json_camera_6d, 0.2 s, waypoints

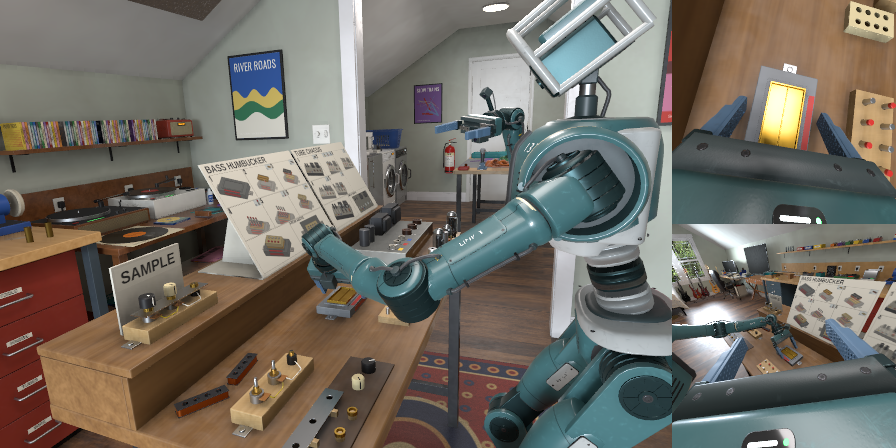R 316 -247 1169, -88 27 -38, -46 -31 84, 110. L 19 169 1106, 27 64 72, 92 5 -39, 98. Base. Camera 458, -5 -97 -23
{"right": {"position": [0.316, -0.247, 1.169], "rotation": [-0.108, -0.913, -0.394, -0.455, -0.307, 0.836], "gripper": 0.110}, "left": {"position": [0.019, 0.169, 1.106], "rotation": [0.287, -0.768, 0.572, 0.918, 0.049, -0.394], "gripper": 0.098}, "base": [0.000, 0.000, 0.000]}

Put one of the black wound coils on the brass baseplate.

{"right": {"position": [0.316, -0.247, 1.169], "rotation": [-0.108, -0.913, -0.394, -0.455, -0.307, 0.836], "gripper": 0.110}, "left": {"position": [0.018, 0.160, 1.102], "rotation": [0.285, -0.770, 0.571, 0.918, 0.048, -0.393], "gripper": 0.098}, "base": [0.000, 0.000, 0.000]}
